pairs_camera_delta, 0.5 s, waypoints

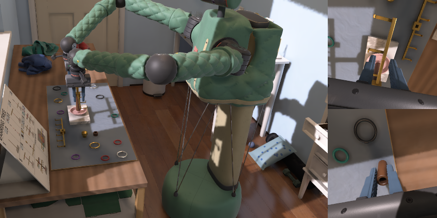R -546 -174 2108, -8 87 48, -29 -48 83, 20. L -407 -49 1735, -8 87 49, -95 8 -29, 28. Base. Camera 973, 8 -87 -49

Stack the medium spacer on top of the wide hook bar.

R: position x=+16 y=-34 z=-53 rotation rx=+0.3 ry=+0.0 rz=+0.1 grip=-20 | L: position x=-10 y=-24 z=-39 rotation rx=+0.0 ry=+0.1 rz=-0.1 grip=+16 | base forward=+0 left=+0 turn_left=+0.0
